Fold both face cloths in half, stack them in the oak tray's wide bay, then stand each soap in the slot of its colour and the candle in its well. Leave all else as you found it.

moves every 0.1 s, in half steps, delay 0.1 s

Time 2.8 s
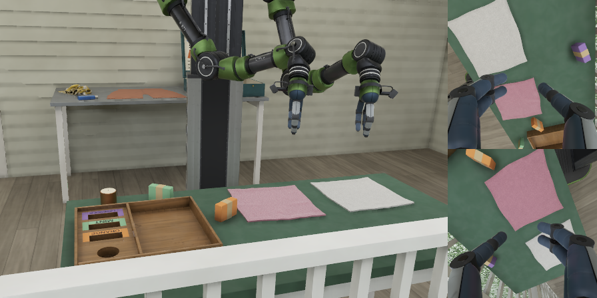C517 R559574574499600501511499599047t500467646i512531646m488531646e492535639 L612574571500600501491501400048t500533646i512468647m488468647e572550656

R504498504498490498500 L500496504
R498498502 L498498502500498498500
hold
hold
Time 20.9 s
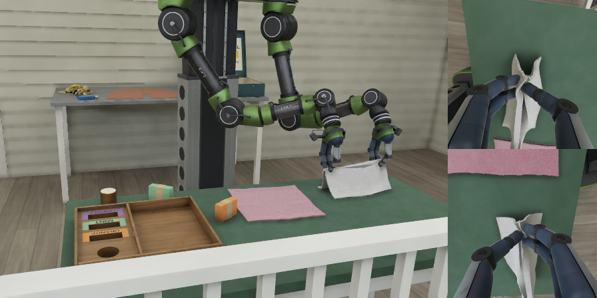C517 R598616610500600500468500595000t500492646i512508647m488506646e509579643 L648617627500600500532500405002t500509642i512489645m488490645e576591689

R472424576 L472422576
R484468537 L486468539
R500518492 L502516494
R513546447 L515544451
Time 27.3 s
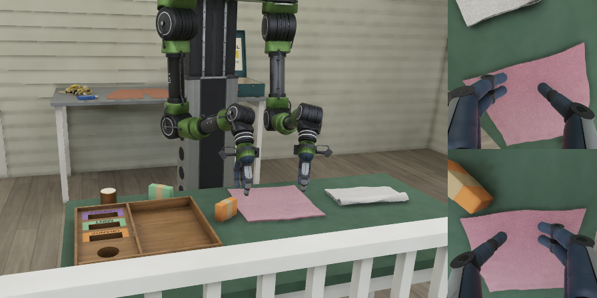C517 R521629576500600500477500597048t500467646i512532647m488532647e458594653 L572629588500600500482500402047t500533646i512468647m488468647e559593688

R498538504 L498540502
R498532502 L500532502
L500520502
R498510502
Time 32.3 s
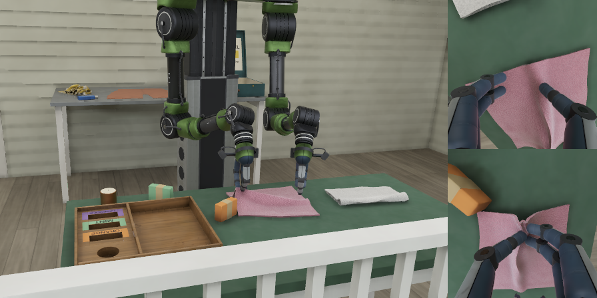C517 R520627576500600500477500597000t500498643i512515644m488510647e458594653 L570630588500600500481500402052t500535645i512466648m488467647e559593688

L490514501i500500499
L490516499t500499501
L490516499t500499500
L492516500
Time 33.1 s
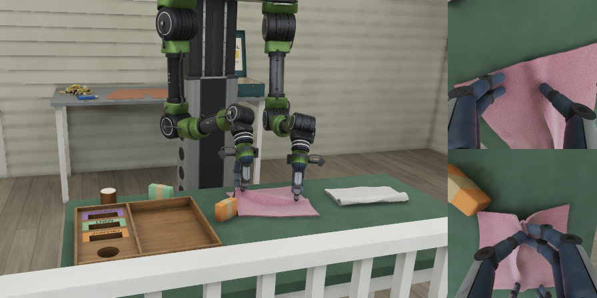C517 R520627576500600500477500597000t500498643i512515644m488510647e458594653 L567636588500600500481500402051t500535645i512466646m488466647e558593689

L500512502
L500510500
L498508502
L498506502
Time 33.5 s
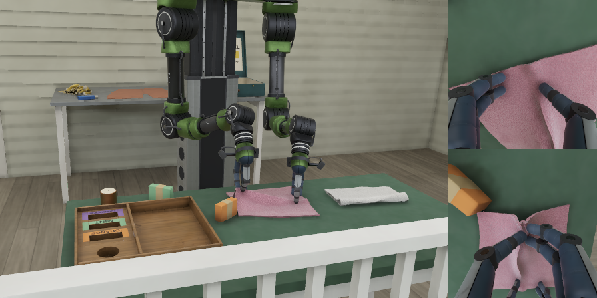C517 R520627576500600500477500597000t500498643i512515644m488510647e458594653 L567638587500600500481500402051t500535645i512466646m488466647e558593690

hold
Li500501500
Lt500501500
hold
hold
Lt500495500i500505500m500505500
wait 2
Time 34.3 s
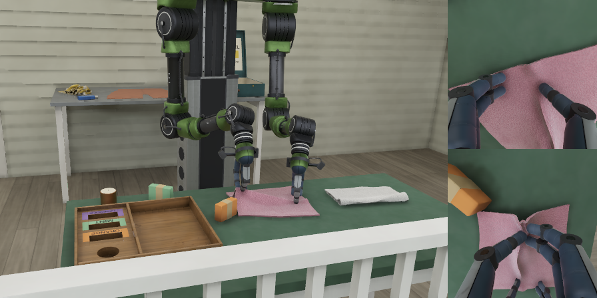C517 R520627576500600500477500597000t500498643i512515644m488510647e458594653 L567638588500600500481500402050t500534645i512466646m488467647e558593690

Lt500495500i500505500m500505500
Lt500495500i500505500m500505500
Lm500501500
Lt500495500i500505500
Lt500495500i500505500
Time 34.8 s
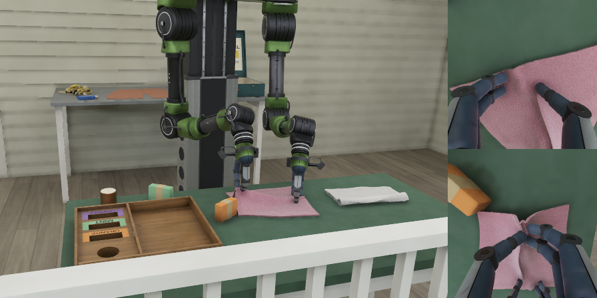C517 R520627576500600500477500597000t500498643i512515644m488510647e458594653 L567638588500600500481500402042t500528646i512469647m488467647e558593690

Lt500495500i500505500
Lt500495500i500501500m500501500
Lt500495500
Lt500494500
Lt500494500
Lt500494500m500501500
Lt500493500
Lt500497499
Lt500488495i500510498m500510498
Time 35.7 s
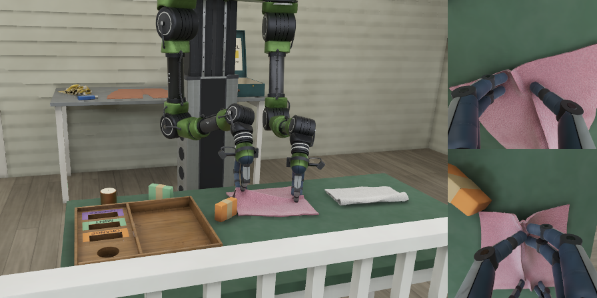C517 R520627576500600500477500597000t500498643i512515644m488510647e458594653 L567638587500600500481500402035t500520647i512469647m488466647e558593690

Lt500479490i500518495m500518496
L500504502t500474486i500524493m500523494
Lt500480490m500519495
Lt500488495i500513497m500513497
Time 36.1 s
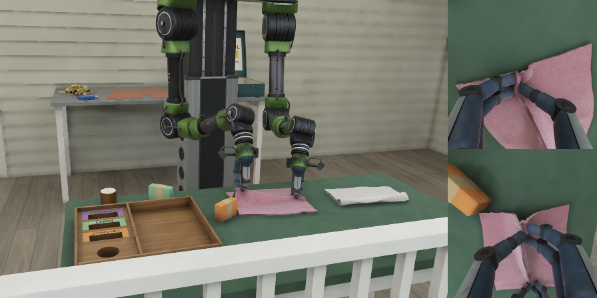C517 R520627576500600500477500597000t500498643i512515644m488510647e458594653 L567639588500600500481500402000t500500637i512484643m488482643e558593690

Li500512497m500510498
Lt500491496i500513496
Lt500490495i500514495m500511496
L500498502t500489495i500514495m500511496
L500492502
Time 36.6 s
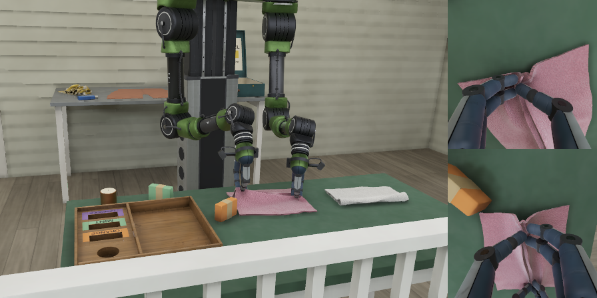C517 R520627576500600500477500597000t500498643i512515644m488510647e458594653 L567639587500600500481500402000t500498638i512485644m488485644e558593690

L500484502t500488495i500515495m500511496
L502474502t500488494m500512496
L506464504t500487493i500516493
L514454503i500517493m500513495
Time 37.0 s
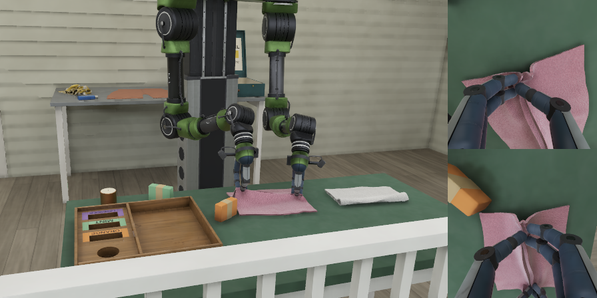C517 R520627576500600500477500597000t500498643i512515644m488510647e458594653 L567636588500600500481500402000t500498640i512485645m488486644e558593690

L516454505t500486492
L516460503
L512474503m500513495
Li500518493m500514495
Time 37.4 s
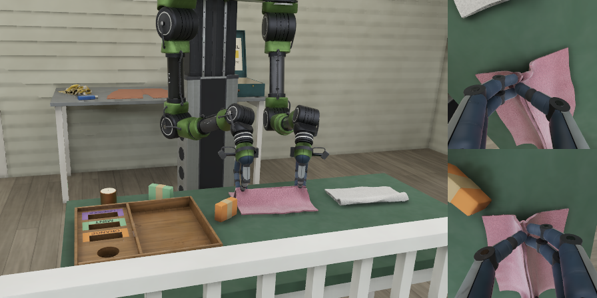C517 R520627576500600500477500597000t500498643i512515644m488511647e458594653 L570629588500600500481500402000t500497640i512485646m488486644e559593688

hold
Lm500514494
Lt500485491i500518492
Lm500514494
hold
R496494504 L500494506
R495480512 L499478514i500519492
R491458524 L495458526
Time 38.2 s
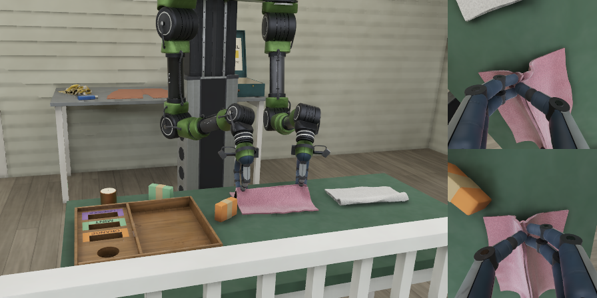C517 R520627576500600500477500597000t500498643i512515644m488511647e458594653 L570627588500600500481500402000t500498640i512485646m488486645e559593688

R488432541 L492432540
R485410553 L489412553
R481396561 L487396561t500484491
R483404555 L487404557
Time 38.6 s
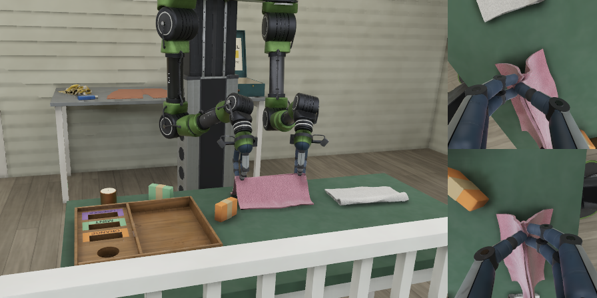C517 R519617582500600500477500597000t500498643i512515644m488511647e456594654 L569617594500600499481499402000t500498640i512486646m488486645e559593691

R490446531 L494446530
R498492494 L502492496t500484490m500515493
R508526456 L512526455i500520491
R514540427 L518540427
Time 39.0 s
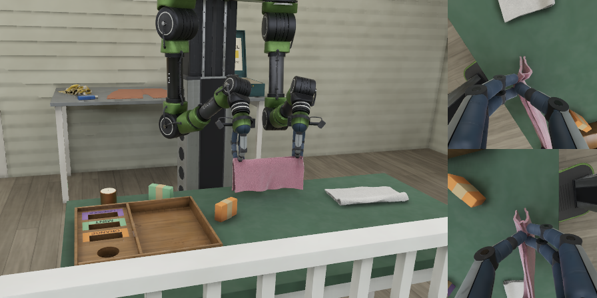C517 R518606588500600500477500597000t500498643i512515644m488511647e457594653 L568606600500600499482499402000t500497641i512485646m488486645e558594691

R519544411500500500500 L523544413
R519546407 L523546409
R517552411 L523552411
R516558415 L522558415
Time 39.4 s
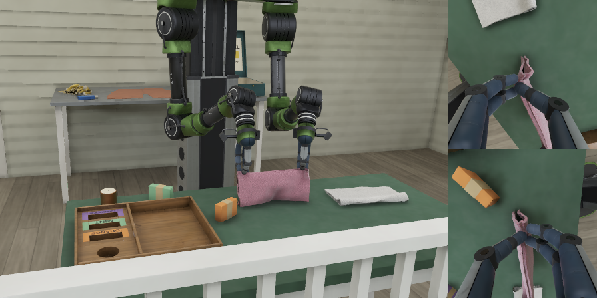C517 R521614574500600501477499597000t500498643i512515644m488511647e463594647 L571614586500600500481500402000t500497641i512485646m488486645e560592681

R516564419 L522564421
R516566425 L520566427
R513566433 L519566435
R511562441 L515562443
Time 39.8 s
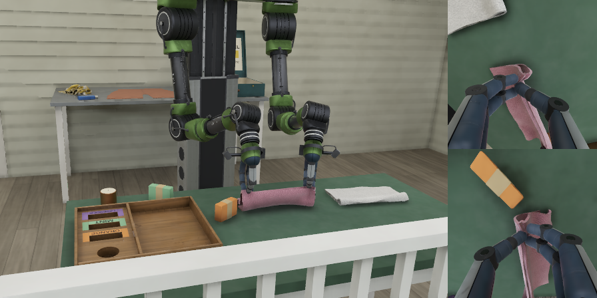C517 R524625560500600501477499597000t500498643i512515644m488511647e468593640 L574625571500600501481501402000t500497641i512485646m488486645e562589671

R508554454 L514554455
R504542466 L510542467
R501524482 L507526482
hold
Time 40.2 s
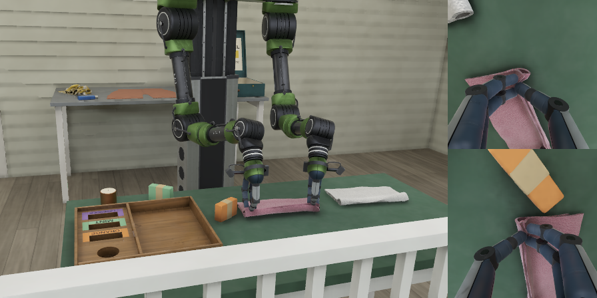C517 R527634551500600501477499597000t500498643i512515644m488511647e471592636 L576634562500600501481500402000t500497641i512485646m488486645e564586664

Lm500515494
hold
hold
Rt500520488i500489496m500478490 L502500502t500485491i500519492m500514494
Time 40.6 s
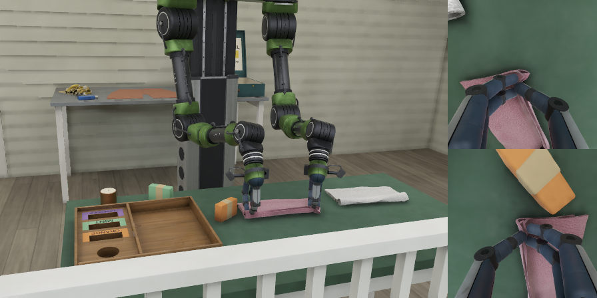C517 R527636550500600500477500597000t500498643i512515644m488511647e471592635 L577636561500600500481500402000t500497641i512485646m488487645e564585663

R498498500t500508494i500494498m500488494 L502498502t500497497i500511495m500507497
R498496500t500490500i500502501m500503498 Lt500515503i500500499m500497500
R498494500t500479502i500507502m500511500 L502496502t500525504i500493500m500492501
Rt500478502i500508502m500512500 L500496502t500526504i500491500m500490502
R498490502t500484502 L498490502t500517502i500492501m500491502
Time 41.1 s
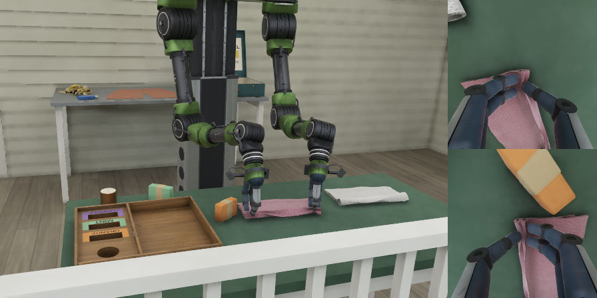C517 R527635549500600500477500597014t500486644i512518646m488516646e471592635 L577635561500600500481500402013t500513644i512483646m488483645e564585664

R498474502t500494500i500502500m500504500 L498474502t500506501m500496501
R498450502t500500501 L498450502m500499500
R500414502t500501500 L500414502t500499500
R500390500t500497500i500504500m500504500 L500390500t500503500i500496500m500496500
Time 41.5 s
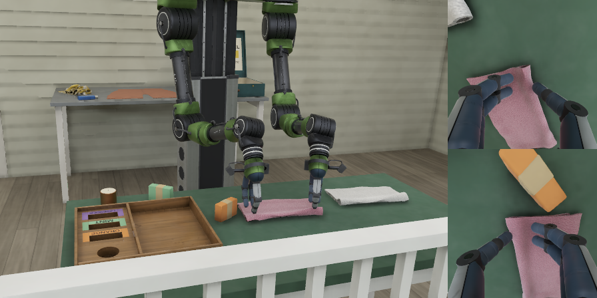C517 R526630549500600500477500597029t500476646i512522646m488522646e471592635 L577630561500600500481500402029t500524646i512478646m488478647e564585663

R504406496 L500406494m500496500
R506448492 L499448490
R504498492 L500498492
R502528496 L500530496
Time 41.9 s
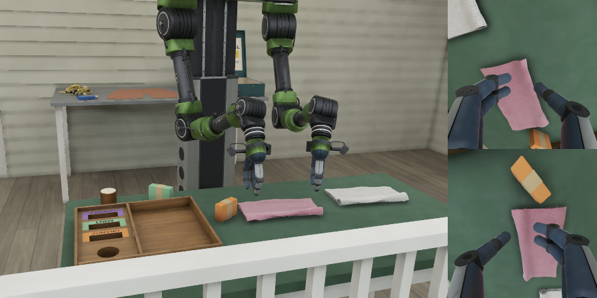C517 R527616548500600500477500597035t500473645i512526646m488526647e474590631 L577616560500600500481500402035t500527646i512474646m488474647e565584660

R500532500 L498532500
L498518502
hold
hold
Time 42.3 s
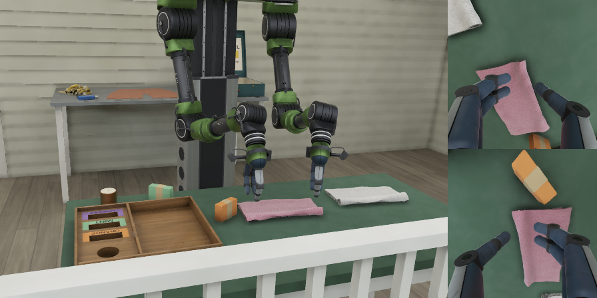C517 R527621548500600500477500597036t500473645i512526646m488526647e474591631 L577621559500600500481500402036t500527646i512474646m488474647e565584660

hold
R500516502500498500500t500493500i500508500m500507500 L498516502500498500500t500503500i500497500m500498500
R502534504500496500500 L496534504
R502556504500494500500 L494556506500496500500t500502500i500498500m500498500
R504564504500494500500t500497500m500503500 L494564504500494500500
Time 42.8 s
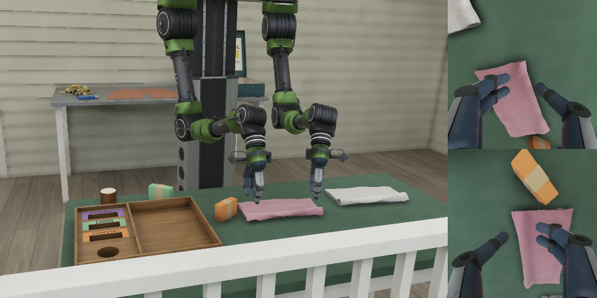C517 R527623548500600500476500597045t500468645i512531646m488530647e473591632 L577623560500600500482500402039t500529646i512472647m488473647e564584661

R504562504 L494562504
R502550504 L496550502
R500538502498498498500 L496538502
R500530502 L498530502
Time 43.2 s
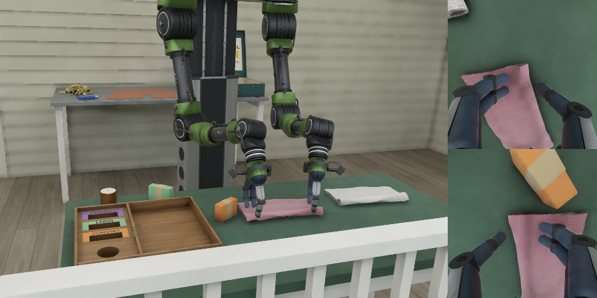C517 R528634548500600501474499596050t500466645i512534646m488533647e472591633 L576634560500600501485501401041t500530646i512472647m488472647e564585662

R500520502 L498520504
R500508502500500500500
hold
Ri500500501m500501500 L500504502500498500500
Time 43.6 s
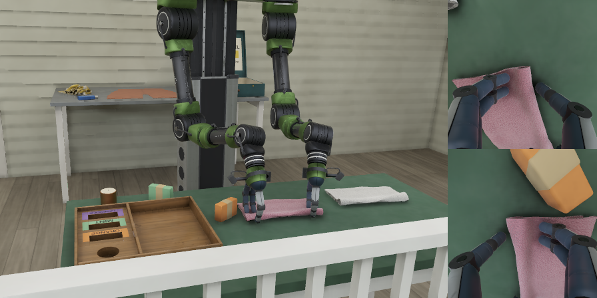C517 R528638548500600500473500596050t500466645i512534646m488533646e472591634 L576638560500600500485500401040t500530646i512472646m488472646e564585663

hold
Li500499501m500499501
Rt500504500i500496500m500497500 Lt500496500i500503501m500503501
Rt500505500i500495500m500496500 Lt500495500i500504500m500504500
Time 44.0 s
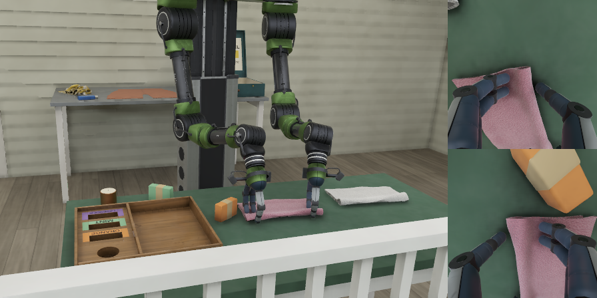C517 R528638548500600500473500596050t500466645i512534647m488533646e472591634 L576638560500600500485501401040t500530646i512472646m488472646e564585663

R498504504 L500502506t500495500i500505500m500505500
Rt500505500i500495500m500496500 L500504506t500495500i500505500m500506500
R498504504t500505500i500495500m500496500 L500504506t500495500i500505500
Rt500505500i500495500m500496500 L500502506t500495500i500505500m500505500
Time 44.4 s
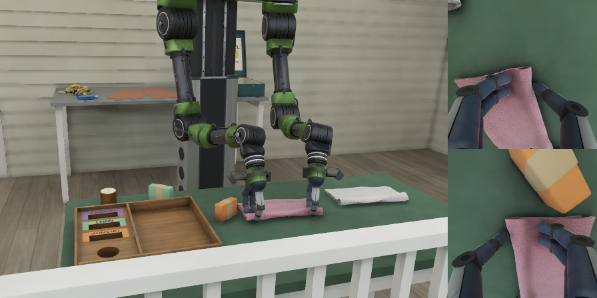C517 R528638549500600500473500596043t500470645i512531646m488531646e472591634 L576638561500600501486501401032t500524646i512475646m488475647e563585663

Rt500505500i500501500m500501500 L500502506t500495500i500505500m500506500
R500502504t500505500i500501500 L500504506t500495500i500505500
Rt500505500 L500504506t500495500i500505500m500505500
R498504506t500505500 L500504506t500495500i500505500m500506500
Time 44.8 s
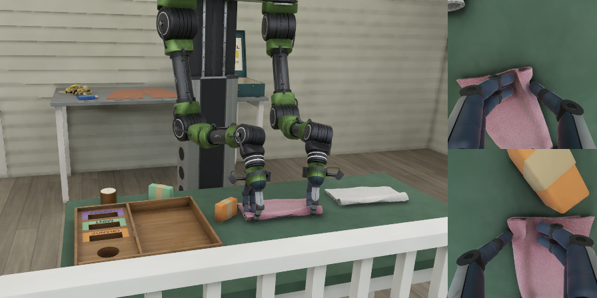C517 R528638549500600500473500596037t500476645i512531646m488530646e472592634 L576638562500600501486501401022t500518646i512479647m488479647e563586664

Rt500505500 L500504508t500495500i500505500
R498502506t500505500 Lt500494500i500505500m500506500
R498502506t500505500 L500504508t500494500i500505500m500507500
Rt500505500 L500504508t500494500i500505500
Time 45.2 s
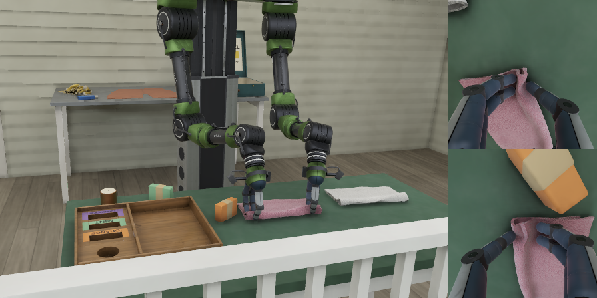C517 R528638549500600500473500596030t500482645i512530646m488529646e471592635 L576638563500600501486501401013t500513646i512483647m488483647e563586665

R498504506t500505500 L500504508t500494499i500506500m500507499
Rt500505500 Lt500493499i500506500m500508499
R498502508t500505500 Lt500497499i500506500m500503499
Rt500505500m500502501 Lt500496499i500503499m500503499
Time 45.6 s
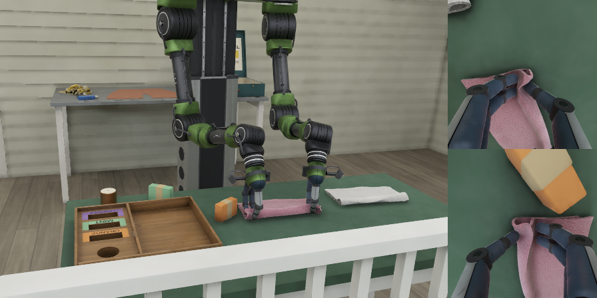C517 R528638550500600500473500596024t500488645i512529646m488529646e471592635 L576637564500600500485500401007t500510647i512486647m488486648e563586666

R498502508t500505500 Lt500486494i500510496m500511496
Rt500505500 Lt500477487i500518492m500518492
Rt500505500 L498504502t500472482i500522489m500523489
R498500504t500506500 L498500502i500522490
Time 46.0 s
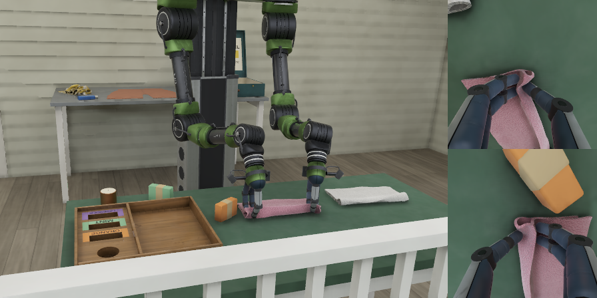C517 R528638550500600500473500596018t500493646i512528646m488529646e471592636 L576638564500600500486501401002t500507646i512487647m488488647e563587666

R498494504t500505497i500497500m500497500 L500494500t500475484i500521491
R498482504t500514492i500488498m500488498 L500482500t500475485
R498470504t500521486i500480495m500480495 L500468500
R498458502t500521486i500480494m500480494 L500456502
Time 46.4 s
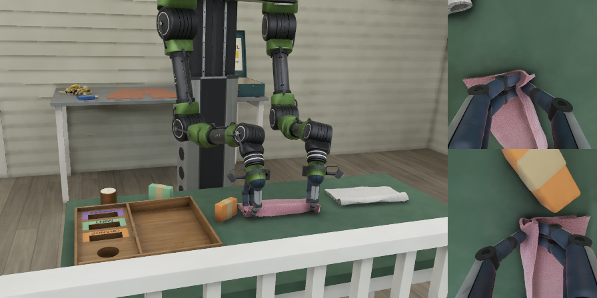C517 R528637551500600500473500596010t500499644i512527646m488526646e471592636 L576637564500600501485501401000t500506645i512489646m488489646e563587666

R498452502i500483495m500484495 L500452502
R498458502t500516490i500483495m500485495 L500458502
R498468502 L500468502
R500482500 L500480502
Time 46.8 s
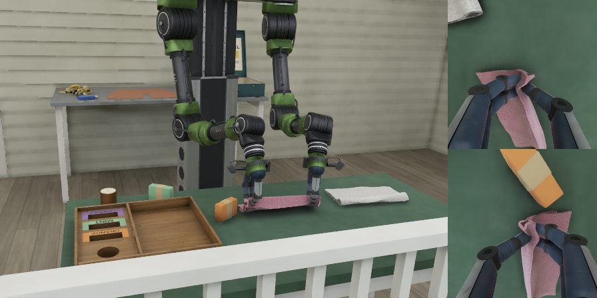C517 R528629551500600500473500596000t500505640i512522645m488520645e471592635 L576629564500600500486500401000t500506645i512489646m488489646e563586665

R500490500t500516490m500485495
hold
R498498502i500483494m500484495
Rt500517489
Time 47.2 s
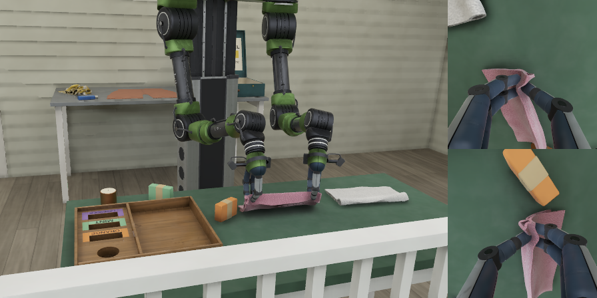C517 R528627551500600500473500596000t500505641i512522646m488521645e472592634 L576627564500600500486500401000t500506645i512489646m488489646e563586665

R498496502 L500496504
R498480506 L500482506
R497460510 L499460510
R495430516i500482494 L497430516
R495404520 L495404522
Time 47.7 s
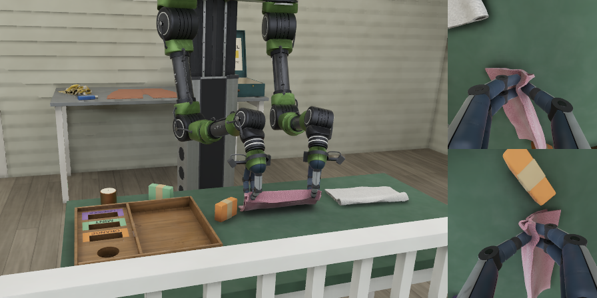C517 R527624551500600500473500596000t500505641i512522646m488521645e472592634 L576625564500600500486500401000t500506645i512489646m488489646e563586665

R497384526 L497384526
R504374532500502500500 L505374526500502498500
R524382543502510496500 L527380523500504494500
R551396551501520490500 L553396515499508490500
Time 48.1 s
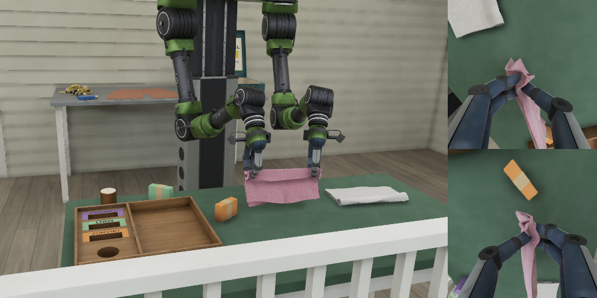C517 R527606555500600500473500596000t500505641i512522646m488521645e474591632 L576606568500600500485500401000t500506645i512489646m488489646e564585663

R581432560503532486500 L584430506497512486500
R604462565503540482500 L606460496497514482500
R616484564503544480500 L616486492497516480500
R620494564501544478500 L618494490495516478500
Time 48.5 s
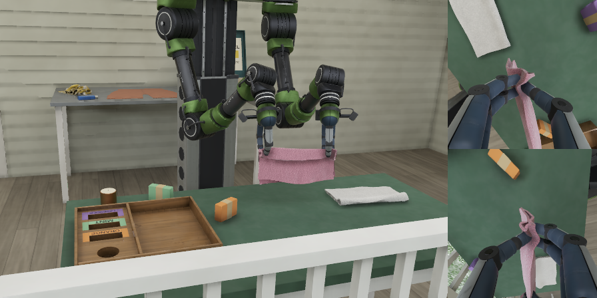C517 R539593564508600500490501599000t500505641i512521646m488521645e482588630 L588593569508600498479500402000t500506645i512489646m488489646e568582658

R621498562499544478500 L614498490495516478500
R619500560497542478500 L608498490493514478500
R615498556497540480500m500483494 L600498493493514480500
R603498551497536482500 L588498493493512482500
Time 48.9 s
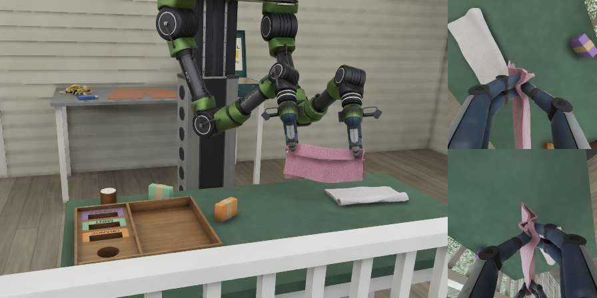C517 R561592575520598496516501599000t500506641i512521645m488521645e492586632 L609592567520598494470500405000t500506645i512489646m488490646e575580657

R582498542497528486500 L570498494495510486500
R558498531497520488500 L550498495497508490500m500520491
R531498516500512492500 L526498499498504494500
R510498507500506496500
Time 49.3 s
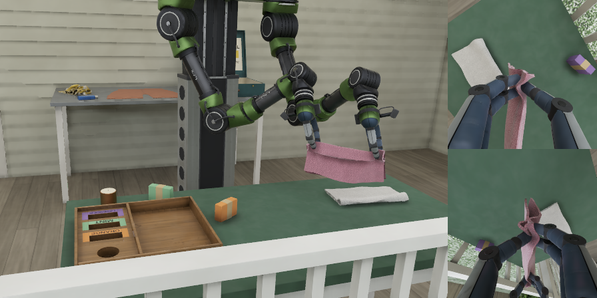C517 R578592582527596489535501594000t500506641i512521645m488521645e500583634 L623592565527596489464500407000t500506645i512489646m488490646e580579656

hold
hold
hold
hold
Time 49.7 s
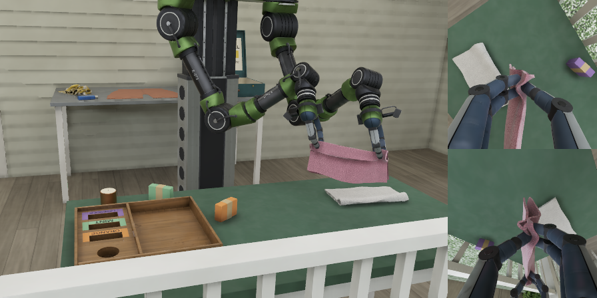C517 R579592583529595488537500593000t500506641i512521645m488521645e501582635 L624592565529595489463500407000t500506645i512489646m488490646e580579656

hold
hold
L496500500
hold
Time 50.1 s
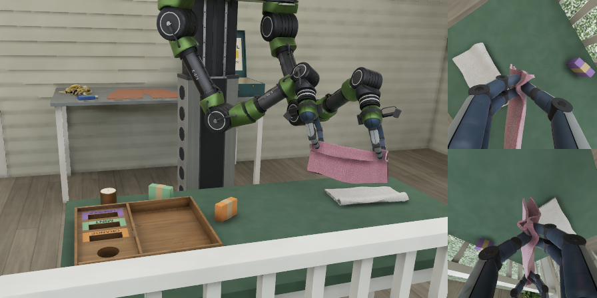C517 R579592583529595489537500593000t500506641i512521645m488521645e501582635 L624592565529595489463500407000t500506645i512489646m488490646e580579656

hold
R496498500
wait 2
B500500499
B500501494
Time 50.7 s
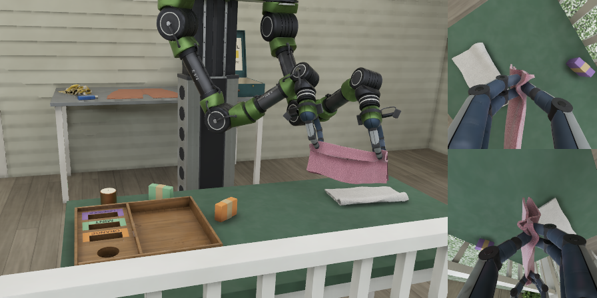C517 R579592583529595489537500593000t500506641i512521645m488521645e501582635 L624592565529595489463500407000t500506645i512489646m488490646e580579656

B501502484
B503504473
B504505463
R498500500 B504507453
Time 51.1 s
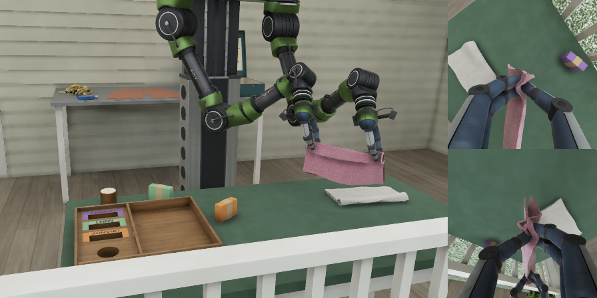C517 R574592579528595487542500591000t500506641i512521645m488521645e499582635 L618592558528595487458500409000t500506645i512489646m488490646e579579653

L498498500 B505508444
B506509436
B507509430
B507510425
